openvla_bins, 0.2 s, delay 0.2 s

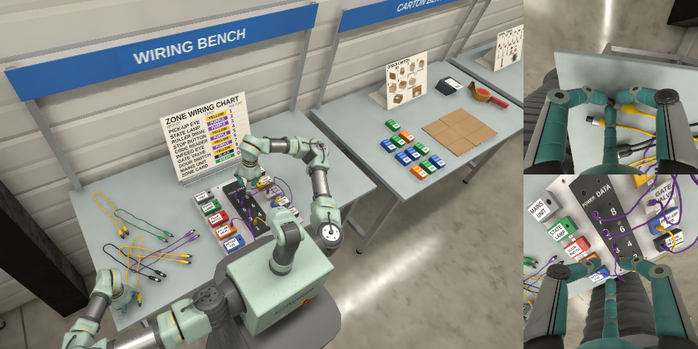R -58 48 1377, -9 63 77, 89 40 -23, 33, tips 0 -25 146, 21 12 146, -21 12 146. L -519 495 1253, -9 63 77, -94 -31 14, 14, tips 0 17 132, 12 -7 131, -12 -8 131. Base. Camera 1332, 9 -63 -77

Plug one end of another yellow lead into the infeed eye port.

128 128 128 128 128 128 60 128 128 128 128 128 128 128 128 128 128 125 124 128 128 128 0 128 126 127 126 130 127 130 129 126 128 128 128
